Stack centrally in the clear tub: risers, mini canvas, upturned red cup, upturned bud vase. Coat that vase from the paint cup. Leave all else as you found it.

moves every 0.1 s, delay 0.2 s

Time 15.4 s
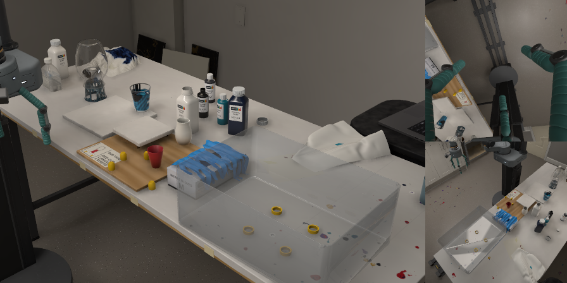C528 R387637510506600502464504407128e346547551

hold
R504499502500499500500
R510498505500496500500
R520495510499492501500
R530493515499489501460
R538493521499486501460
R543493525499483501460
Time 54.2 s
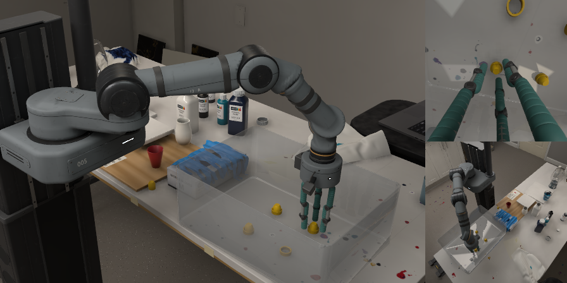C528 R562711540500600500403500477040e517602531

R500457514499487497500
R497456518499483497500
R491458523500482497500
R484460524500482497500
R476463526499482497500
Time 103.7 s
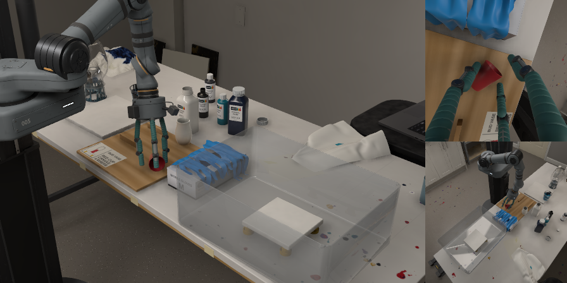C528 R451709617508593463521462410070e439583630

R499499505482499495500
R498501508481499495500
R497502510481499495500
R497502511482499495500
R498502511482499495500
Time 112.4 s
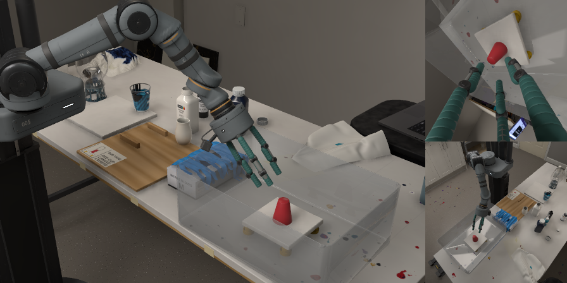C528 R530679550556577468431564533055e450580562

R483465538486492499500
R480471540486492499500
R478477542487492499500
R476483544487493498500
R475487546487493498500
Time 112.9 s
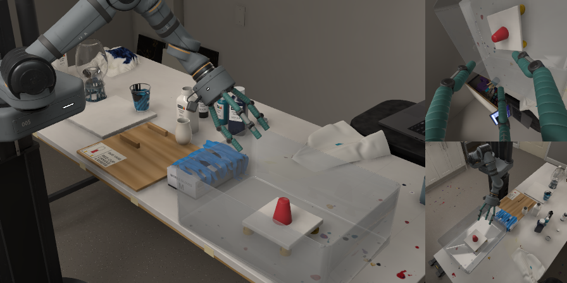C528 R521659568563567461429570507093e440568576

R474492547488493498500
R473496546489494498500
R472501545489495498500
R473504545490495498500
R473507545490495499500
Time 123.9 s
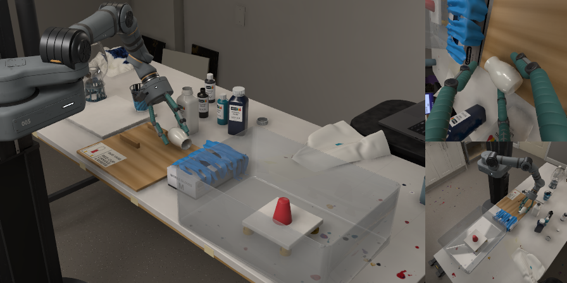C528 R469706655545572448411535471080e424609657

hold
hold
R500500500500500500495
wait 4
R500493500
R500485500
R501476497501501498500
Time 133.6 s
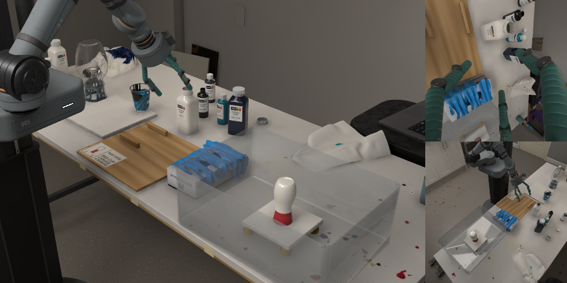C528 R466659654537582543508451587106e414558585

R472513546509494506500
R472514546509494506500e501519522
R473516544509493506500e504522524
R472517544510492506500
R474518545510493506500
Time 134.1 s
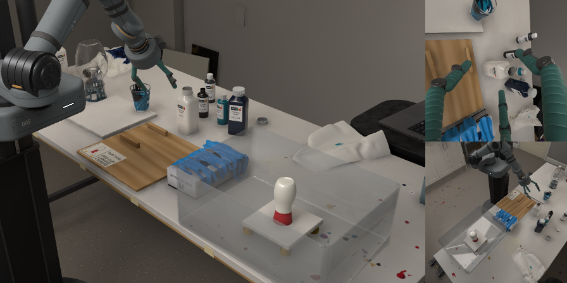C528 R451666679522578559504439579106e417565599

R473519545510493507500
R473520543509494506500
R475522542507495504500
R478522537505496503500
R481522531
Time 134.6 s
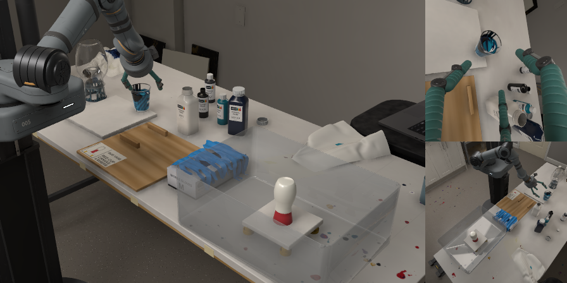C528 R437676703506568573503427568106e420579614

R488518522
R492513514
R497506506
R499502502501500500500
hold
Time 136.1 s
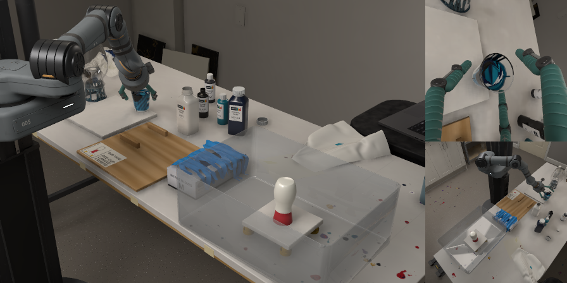C528 R430698729502566575502425566106e419605635

hold
R501500500
R501500500500500500468
hold
hold
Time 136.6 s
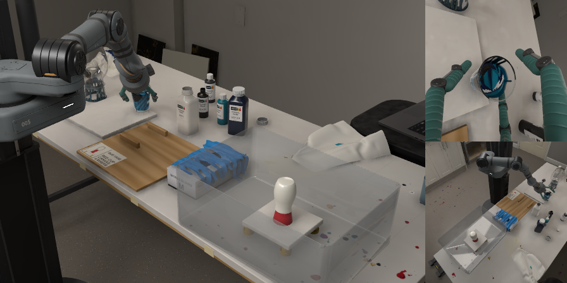C528 R430700732502566575502425566106e419609638

hold
hold
hold
hold
hold
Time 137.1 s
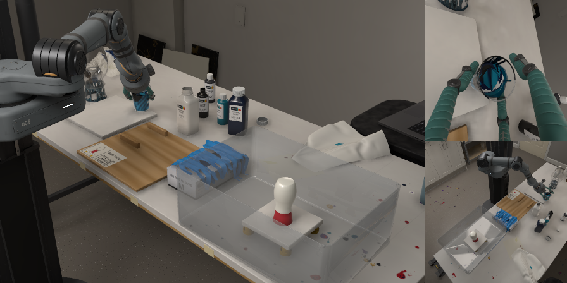C528 R430700732502566575502425566077e419609638

hold
hold
R500493500e498496496
R500484500
R502474497
R504470492
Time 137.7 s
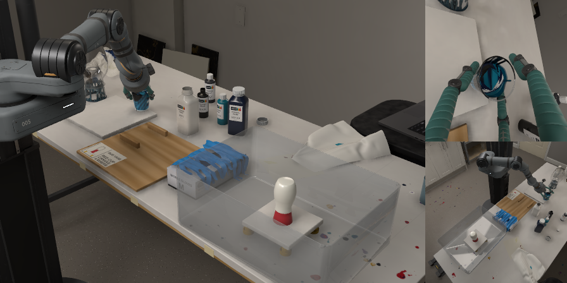C528 R430698732502566575502425566076e419608637

R511469482500502500500
R515469471500503500500
R519469463500504500500
R522469461500505500500
R523472459500507500500
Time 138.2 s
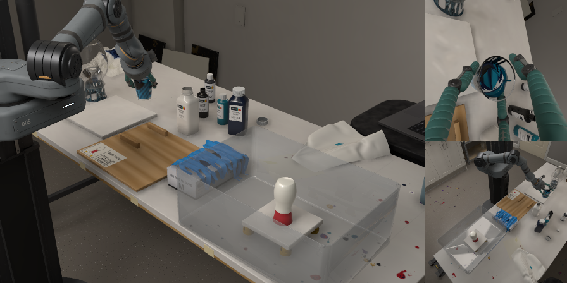C528 R435683722505566575504425566076e420594630

R523474458500508500500
R523474457499509500500e497474464
R524475457499510501500e495476462
R525477456500510501500e497478465
R525478456500510500500
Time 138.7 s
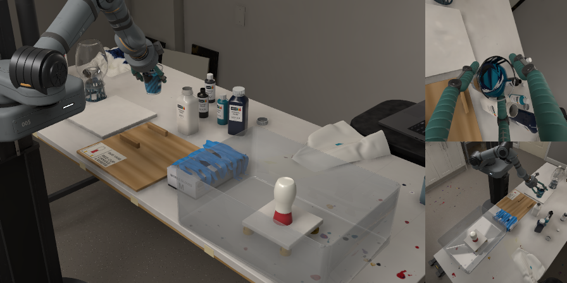C528 R447668700516566573514425565076e420578611

R525479455499510500500
R525480455499510500500
R526482454500510500500
R526484453500510501500
R526484453499510501500
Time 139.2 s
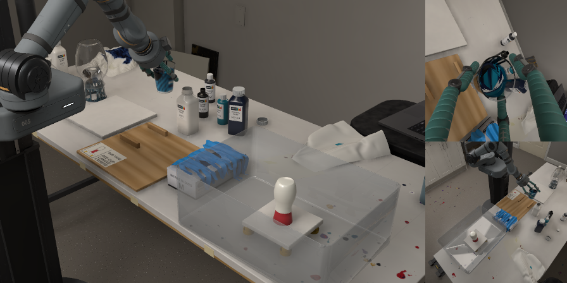C528 R460657676529566569526425561076e417566593

R526485453499510500500
R527487452500510500500
R526488452500510500500
R527489452499510500500e498490474
R527491453499510500500e498491475
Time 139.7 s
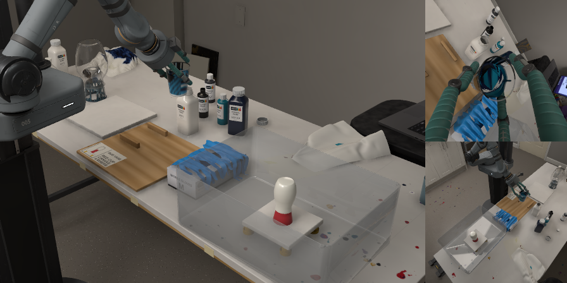C528 R473649650541566563537425555076e416557578

R526492452500510501500e501493476
R526493452500510501500
R527493451499510500500
R526495452499510500500
R526496452500510500500
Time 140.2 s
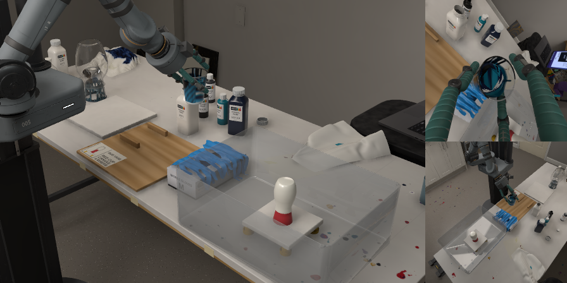C528 R487645623551567554547426548076e416553564

R526498452500510500500
R527498452499510500500
R526499452499510500500
R526501452500510500500
R526502451500511500500
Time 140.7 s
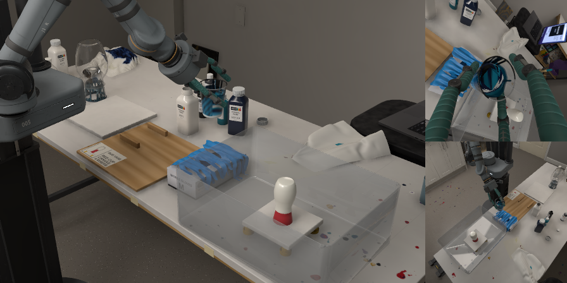C528 R501644597560568543555426539076e419551554

R527503451499511500500
R526504451499510500500
R526506452499510500500
R526507452499510500500e510513483
R525508452500511500500e512515483
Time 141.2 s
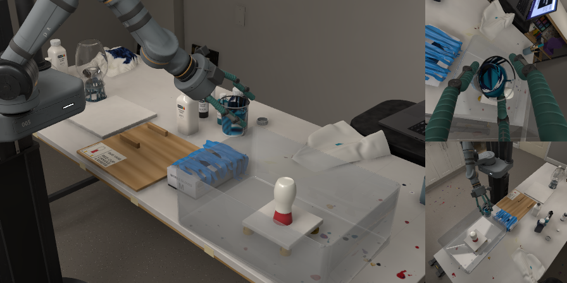C528 R514646571566568531562427529076e425553545

R525509451500511499500e514513484
R525511452499510499500
R526512453499510500500
R525513454499509500500
R524514456499508500500
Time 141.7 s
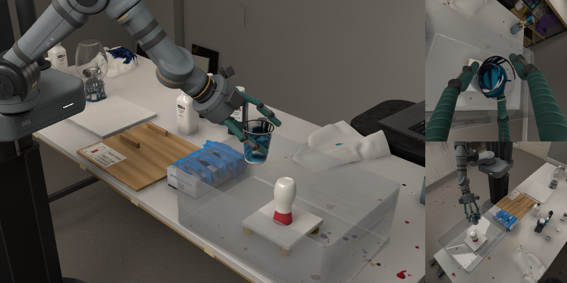C528 R527651544571568518566427517076e433560536

R520514464496507501500
R516513474492505503500
R509509488489503504500
R504506497488501505500
R502505503487500505500
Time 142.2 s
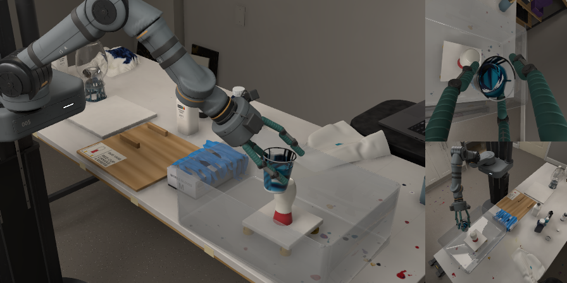C528 R538659525570571504570430514076e443567531

R502505503487500505500
R501506504488500505500
R501505504488500505500
R501504504490500504500
R500502502493501503500
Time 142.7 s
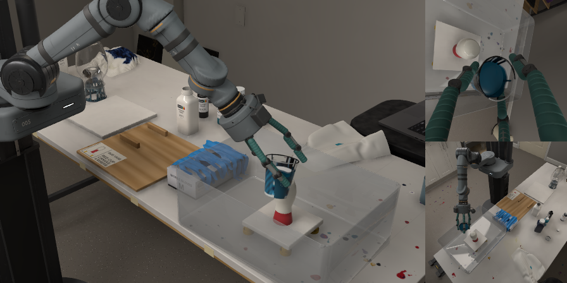C528 R539662525563577488577442528076e448567539

R499501501
R500500500499500501500
hold
hold
hold
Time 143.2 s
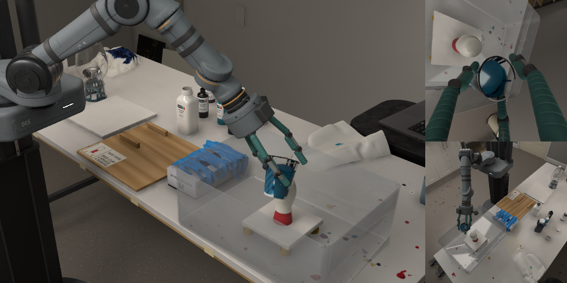C528 R539663526559578481579448533076e451568544

hold
R499501501497500500500
R500502502494499502500
R501502502491499503500
R502502503489499503500
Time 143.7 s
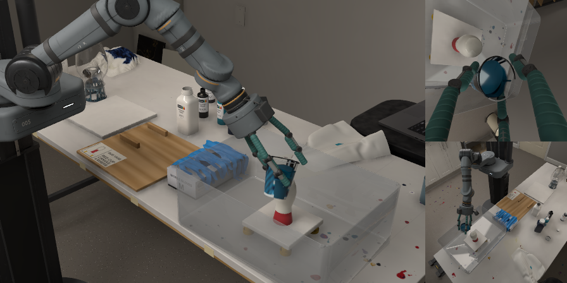C528 R539664527559578479579450535076e451568545

R501502504489499503500
R499501501491500503500
R500500501494500502500
R500500501495500502500
R500500500496500502500
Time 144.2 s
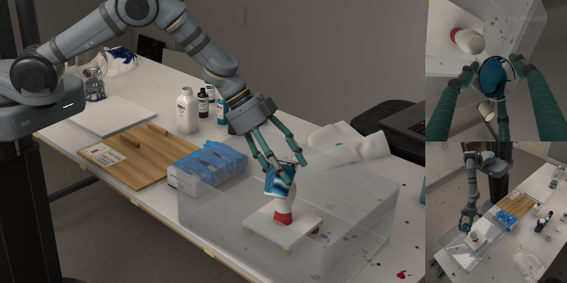C528 R539665528555577466581461543076e454571551

R500500500496500501500
R499500500496500501500
R499500500496500502500
R500500500497500502500
R500500500497500501500
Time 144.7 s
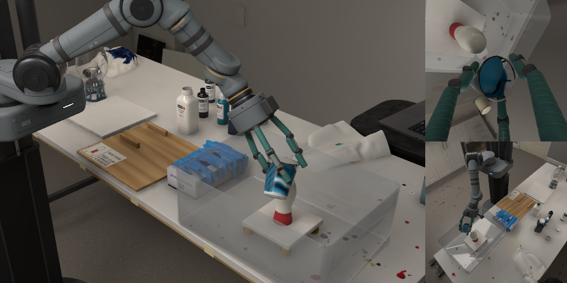C528 R539665528552575460582467546076e456572555

R500499500496500501500
R500499500496500502500
R500499501496500502500
R500500501496500501500
R499499500496500501500
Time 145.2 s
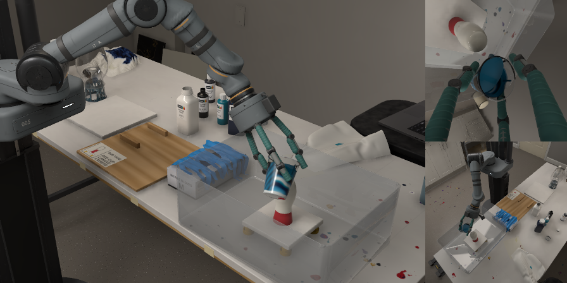C528 R540665528550574456583473548076e458573557

R499499500496500502500
R500499500496500502500
R500500501496500502500
R500499500496500501500
R500499500497500501500e505500507
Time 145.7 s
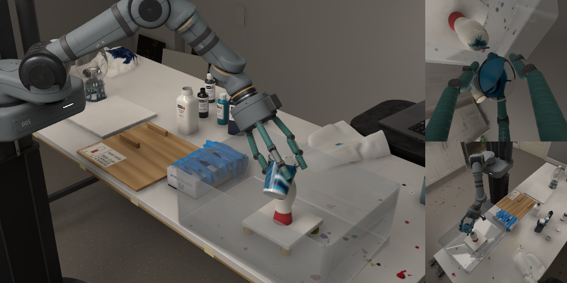C528 R540665528548573450584479550076e460574560

R500499500497500502500
R500499501496500502500
R500499501496500501500
R499499500496500501500
R499500500496500502500
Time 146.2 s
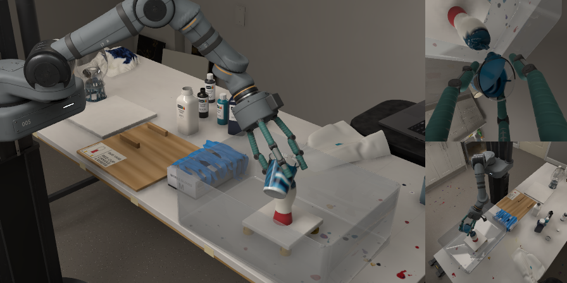C528 R540665528546571446585484551076e462575564

R500500501496500502500
R500499501496500502500
R500498500496500501500
R500499499496500501500
R500500501496500502500
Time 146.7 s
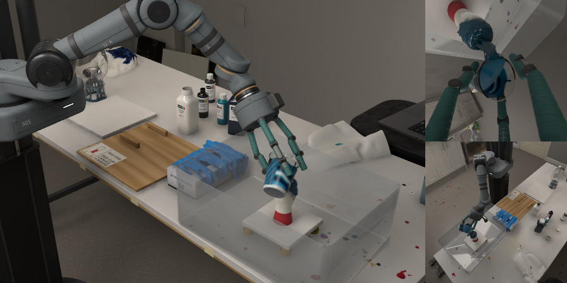C528 R540665528543568441585491552076e463577567

R500499501496500502500
R500498501497500501500
R500498500497500501500
R500499500496500502500
R500499501496500502500
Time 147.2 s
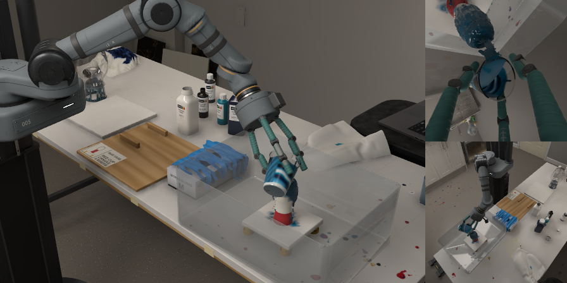C528 R540665528542565437585496552076e465579569

R500499501496500502500
R500498500496500501500
R500499501496500501500
R500499501496500502500
R500499501496500502500
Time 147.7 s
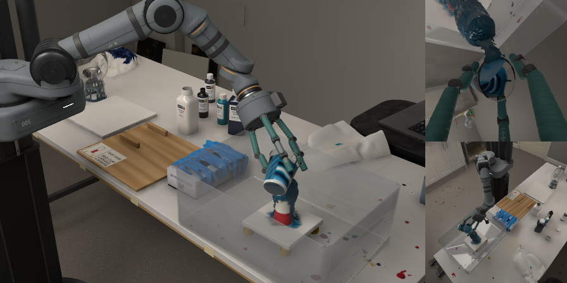C528 R540664528539562432585503552076e466581572

R500499500496500501500
R500499500496500501500
R500499500497500502500
R500499501497500502500
R500499501496500501500
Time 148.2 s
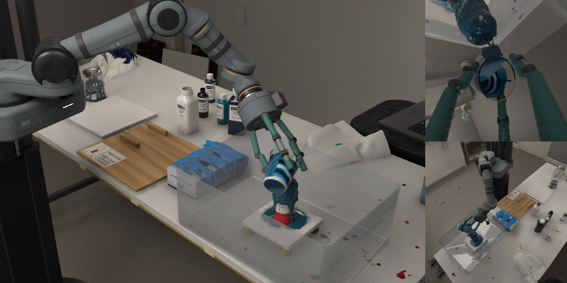C528 R540664529538558428585509552076e468584575

R500499501496500501500
R501498501496500502500
R500498501496500502500
R500499501496500502500
R500499501496500501500
